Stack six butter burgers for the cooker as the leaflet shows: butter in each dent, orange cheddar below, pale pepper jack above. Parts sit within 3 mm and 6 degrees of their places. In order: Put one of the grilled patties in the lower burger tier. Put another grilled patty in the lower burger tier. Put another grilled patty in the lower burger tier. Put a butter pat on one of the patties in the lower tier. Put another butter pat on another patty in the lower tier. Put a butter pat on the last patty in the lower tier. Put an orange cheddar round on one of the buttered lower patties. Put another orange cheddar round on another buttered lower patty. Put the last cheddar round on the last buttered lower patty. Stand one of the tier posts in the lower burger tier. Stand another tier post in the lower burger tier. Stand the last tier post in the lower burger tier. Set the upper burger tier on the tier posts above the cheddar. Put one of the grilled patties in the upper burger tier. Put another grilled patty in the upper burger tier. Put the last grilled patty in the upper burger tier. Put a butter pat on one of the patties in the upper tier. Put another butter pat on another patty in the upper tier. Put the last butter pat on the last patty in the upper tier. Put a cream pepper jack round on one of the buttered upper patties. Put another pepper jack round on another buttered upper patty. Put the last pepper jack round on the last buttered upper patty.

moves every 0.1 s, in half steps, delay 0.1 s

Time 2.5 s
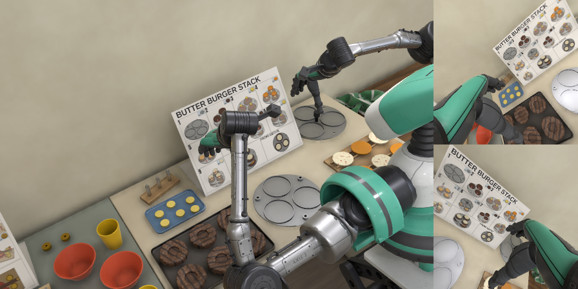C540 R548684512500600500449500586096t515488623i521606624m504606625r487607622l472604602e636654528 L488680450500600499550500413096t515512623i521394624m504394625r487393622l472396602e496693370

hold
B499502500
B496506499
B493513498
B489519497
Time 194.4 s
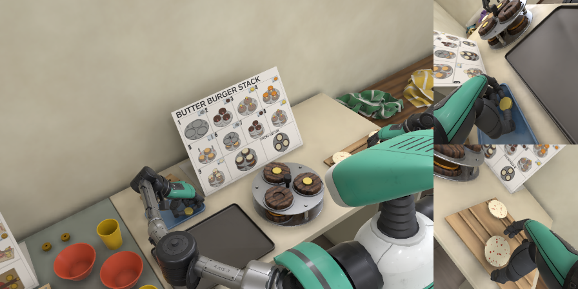C540 R612746513500600500421500562080t515499624i523594626m506594626r490540566l479539559e689696437 L452755477500600500413500451013t518473606i518435608m506456569r490460561l479460555e456699393

L557462488500472500500t500495498m500500497r500500497l500500498
L575468486501468498500
L583474488501466498500m500500497r500499497l500499498
L585474490500464500500
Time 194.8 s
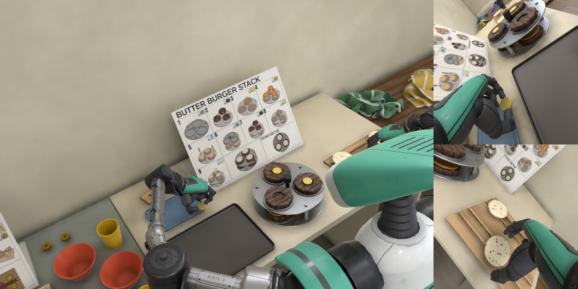C540 R612746512500600500421500562080t515499624i523594626m506594626r490540566l479539559e689695437 L465749475500600500424500434012t518473606i518435608m506456566r490460558l479460553e451694380

L586474491500464500500m500500497l500499498
L586474493501464498500e495474472
L586474493501464498500m500499498r499499499e498470484
L586474493501464498500
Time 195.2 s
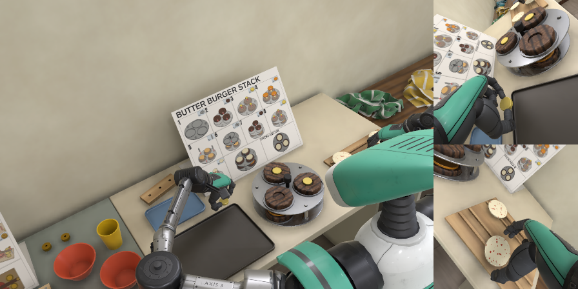C540 R612746512500600500421500562080t515499624i523594626m506594626r490540566l479539559e689696437 L483744473500600500444500417013t518473606i518435608m506456563r490459557l478459551e450689374

L587474494501464498500
L587476494500464500500r500498499
L587474496500464500500
L587476496501464498500
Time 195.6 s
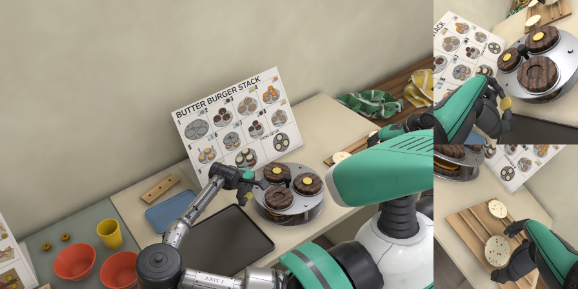C540 R612746512500600500421500562080t515499624i523594626m506594626r490540566l479539559e689695437 L502739472500600500468500405013t518473606i518435608m506455563r490457556l478458551e451683377

L585480495501464498500e519466547
L583486494498466499500
L562502496498474499500
L538516497500482500500
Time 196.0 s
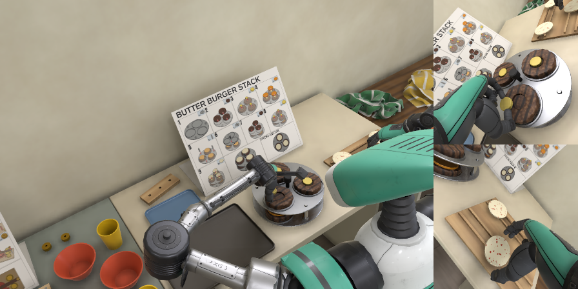C540 R612746512500600500421500562080t515499624i523594626m506594626r490540566l479539559e689695437 L518736471500600500491500400013t518473606i518435608m506455563r490457556l478458551e455678387

L516516498
hold
hold
hold
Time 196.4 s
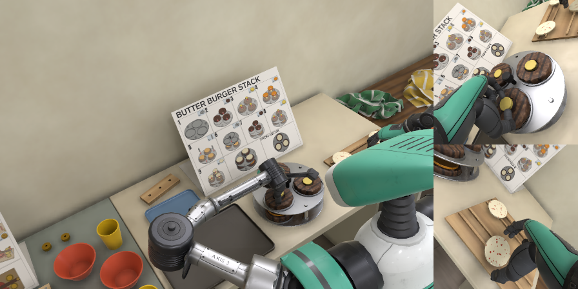C540 R612746512500600500421500562080t515499624i523594626m506594626r490540566l479539559e689695437 L520738471500600500494500400013t518473606i518435608m506455563r490457556l478458551e456678389

R496508498t500503500i500499500m500498500 L500504500i501506498
R492516499t500505500i500496500m500495500 L501508498t500499499i500502499
R492522499t500505500 Lt500501500i500499500
R498522499t500505500i500496500m500495500 Lt500502500i500499500
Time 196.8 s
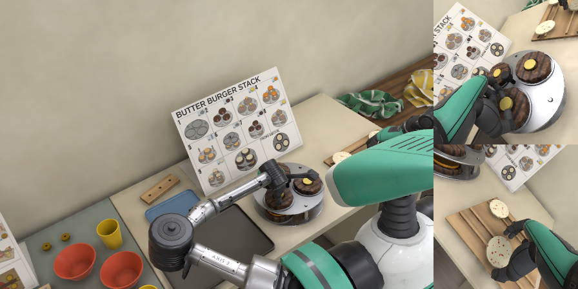C540 R611750512500600500421500562071t515504624i523590626m506589626r490540566l479539559e689695438 L520739471500600500494500400014t518473606i517433608m506455563r490457556l478458551e456679389

R500514500t500505500i500496500m500495500 L498498499500498500500t500502500i500499500
Rt500505500i500496500m500495500 Lt500503500i500498499
Rt499500500i500496500m500500499 L500488500t499505500i499495499m500500501r500501501l500500501
Rt500499500i500496500 L498480499i499495500m500501505r500502504l500500503
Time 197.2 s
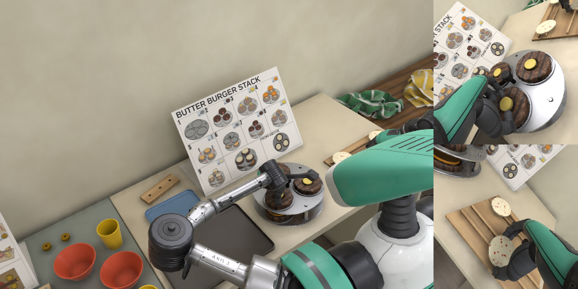C540 R611751512500600500421500562066t515506624i523587626m506587626r490540566l479539559e689695438 L520739471500600500495500400019t517477606i517430607m506455563r490457556l478458551e456678389

Rt500503500i501500500m500498500 L493468497m500501506l500501503
Rt501507500m500497500r500500498l500500498 L482462492m500500506r500501506l501502505
Rr500500497 L458454482m500500506
Ri499498500r500500497l500500497 L436452473m500500505r500500502l500500503e480492429
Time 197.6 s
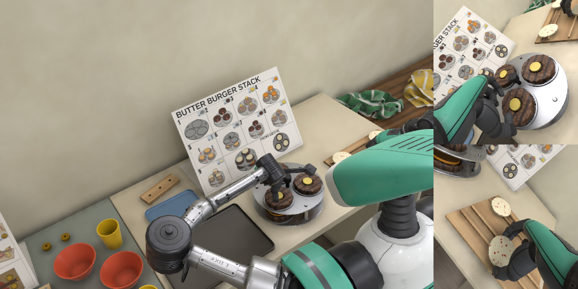C540 R611751512500600500421500562065t515507624i524587626m506587625r490540564l479539558e689695438 L515731469500600500495500400023t517479606i517427608m506456571r490459562l478460557e454677384

Rm500497500r500500497 L422450464r500500502l500500502
Rt500504500r500501498l500501498 L418452463m500500502r500500502
Rr500501498 L415452464r500500502
L414454463r500500502l501500501
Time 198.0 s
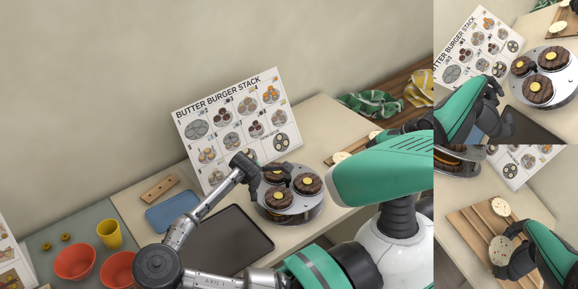C540 R611751512500600500421500562064t515507624i523586626m506586625r490541561l478540555e689696438 L498721462500600501495501400023t517479606i516427608m506456574r490459564l478460558e450678366

L414454463
L416454462r500501501
L420458464e504508445
L426466469498500499500
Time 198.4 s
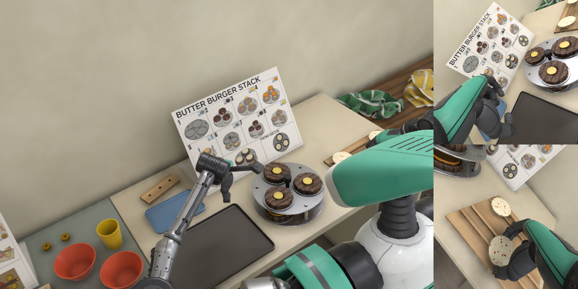C540 R611751512500600500421500562064t515507624i523586626m506586625r490541561l478540555e689695438 L479710453500600501495501400023t517479606i516427608m506456574r490460566l479460559e450682352

L443484476
L463504484
R500500500 L483506493
hold
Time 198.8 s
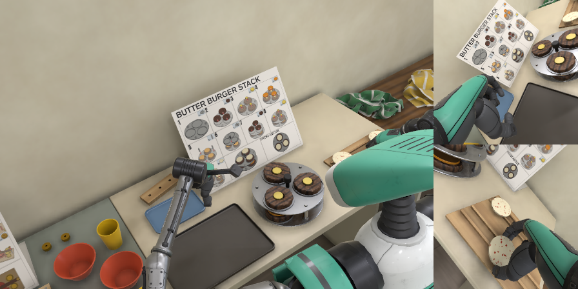C540 R611751512500600500421500562064t515507624i523586626m506586625r490541561l478540555e689695438 L472710450501600500495500400023t517479606i516427608m506456574r490460566l479460559e451684347

hold
L500500500
R500498500
R500490500
R496480500
R474472500500498500500 L500498500
